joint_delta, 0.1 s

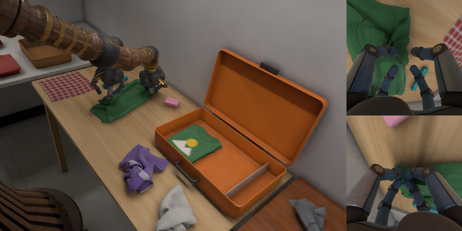R joints -7 53 -64 31 53 -47 -105, 851 117 36, 28 28 -92, -75 66 -3, 11, tips 0 -16 175, 12 0 173, -2 15 174, -13 -2 173. L joints 39 47 -97 92 41 -102 36, 590 156 80, -6 26 -96, -93 33 15, 51, tips 0 35 179, 35 0 179, 0 -35 179, -35 0 179. Torso joints 500. Base. Camera 101 -931 850, 52 59 -61, 79 -61 8

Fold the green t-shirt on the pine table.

R500500500500500500500489t500515491i481500487m502479487r520502486 L534509506525517519454501t500499500i500500500m500500500r500500500 B500500500
